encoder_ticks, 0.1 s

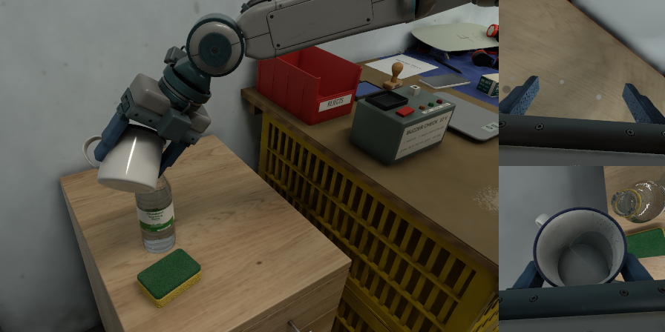R joints 7 50 53 61 -36 -116, 532 -776 244, 56 -21 -80, -81 7 -59, 81. L joints 31 0 91 0 -95 -151, 711 237 438, 45 0 -89, 44 -87 22, 110. Torso joints 892. Camera 658 -304 569, -47 -66 -58, -83 55 5
2124,2614,2652,2743,1633,730,81,2403,2048,3083,2048,962,335,110,892

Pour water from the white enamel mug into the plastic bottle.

2139,2592,2671,2567,1602,815,71,2403,2048,3083,2049,962,335,110,892
